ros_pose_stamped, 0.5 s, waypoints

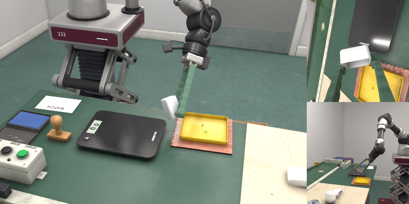R 468 458 85, 64 -11 -76, -72 -43 -55, 64. Camera 1175 599 588, -80 -23 -55, -28 96 0
pose: {position: {x: 0.4683, y: 0.4576, z: 0.0845}, orientation: {x: -0.781, y: 0.518, z: -0.319, w: 0.139}}
gripper: {position: 0.0643}

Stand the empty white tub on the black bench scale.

pose: {position: {x: 0.4869, y: 0.4158, z: 0.0851}, orientation: {x: -0.690, y: 0.669, z: -0.108, w: 0.254}}
gripper: {position: 0.0479}
